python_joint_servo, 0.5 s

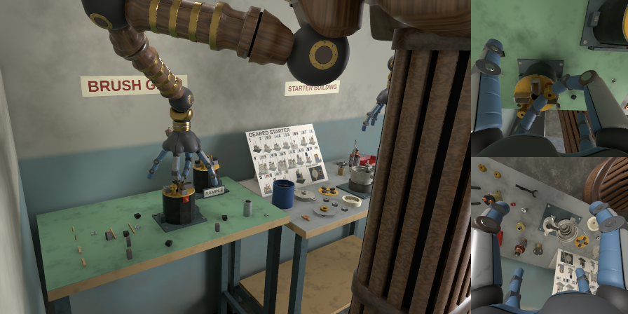R joints 107 65 -77 121 74 -113 -56, 390 -636 1060, 0 0 -100, 44 90 0, 195, tips 0 -110 179, 109 0 179, 0 109 179, -109 0 179. L joints 52 105 -123 116 90 -54 -167, 586 301 937, 0 0 -100, 70 -72 0, 19, tips 0 19 162, 121 0 175, 0 -19 162, -115 0 177. Torso joints 394. Base. Camera -393 791 1373, 77 -56 -31, -58 -81 3
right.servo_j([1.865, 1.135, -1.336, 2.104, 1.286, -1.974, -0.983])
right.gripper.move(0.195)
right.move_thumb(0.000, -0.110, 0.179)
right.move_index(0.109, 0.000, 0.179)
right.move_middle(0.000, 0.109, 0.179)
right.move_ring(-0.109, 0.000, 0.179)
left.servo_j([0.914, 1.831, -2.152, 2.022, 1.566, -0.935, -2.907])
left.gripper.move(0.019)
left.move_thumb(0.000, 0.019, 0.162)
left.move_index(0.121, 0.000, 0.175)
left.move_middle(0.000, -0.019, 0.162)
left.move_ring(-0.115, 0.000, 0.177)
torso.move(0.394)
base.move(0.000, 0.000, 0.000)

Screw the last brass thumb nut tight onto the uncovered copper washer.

left.servo_j([0.911, 1.827, -2.151, 2.020, 1.565, -0.941, -2.555])
left.gripper.move(0.023)
left.move_thumb(0.000, 0.022, 0.162)
left.move_index(0.121, 0.000, 0.176)
left.move_middle(0.000, -0.022, 0.162)
